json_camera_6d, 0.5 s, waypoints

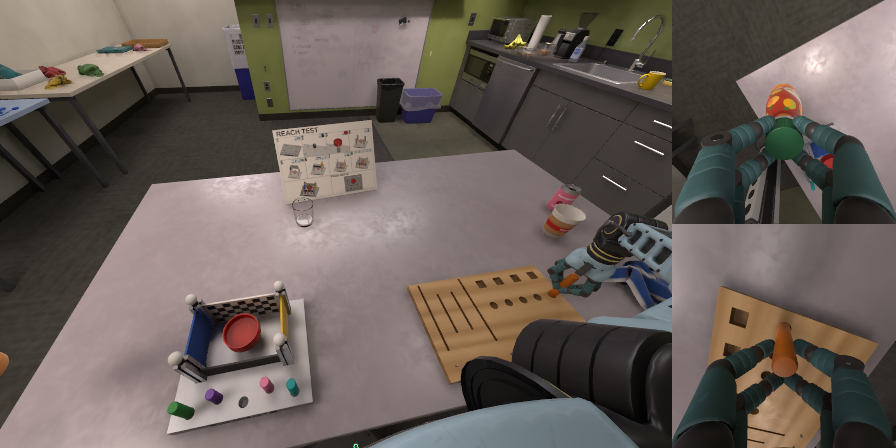R 630 170 665, 0 71 70, 50 61 -61, 15, tips 19 -15 131, 19 16 131, -19 6 127, -19 -7 127. L -613 120 274, 0 71 71, 28 -68 68, 16, tips 19 16 130, 19 -16 130, -19 -12 130, -19 12 130. Base. Camera 1425, 0 -71 -71
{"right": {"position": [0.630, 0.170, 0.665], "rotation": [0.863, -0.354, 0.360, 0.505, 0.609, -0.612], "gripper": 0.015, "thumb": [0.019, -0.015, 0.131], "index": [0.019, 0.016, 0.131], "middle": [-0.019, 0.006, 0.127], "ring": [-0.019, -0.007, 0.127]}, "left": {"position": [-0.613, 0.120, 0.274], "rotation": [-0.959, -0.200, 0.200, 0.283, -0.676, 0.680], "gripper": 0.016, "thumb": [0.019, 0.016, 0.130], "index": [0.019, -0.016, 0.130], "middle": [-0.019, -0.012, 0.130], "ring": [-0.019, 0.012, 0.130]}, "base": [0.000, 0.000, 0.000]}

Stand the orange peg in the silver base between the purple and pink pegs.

{"right": {"position": [0.591, 0.118, 0.623], "rotation": [0.849, -0.370, 0.377, 0.528, 0.599, -0.602], "gripper": 0.000, "thumb": [0.019, -0.008, 0.128], "index": [0.019, 0.003, 0.126], "middle": [-0.019, 0.004, 0.126], "ring": [-0.019, -0.005, 0.127]}, "left": {"position": [-0.613, 0.118, 0.272], "rotation": [-0.959, -0.199, 0.201, 0.283, -0.677, 0.680], "gripper": 0.000, "thumb": [0.017, -0.009, 0.117], "index": [0.026, 0.020, 0.105], "middle": [-0.011, 0.016, 0.114], "ring": [-0.011, -0.017, 0.113]}, "base": [0.000, 0.000, 0.000]}
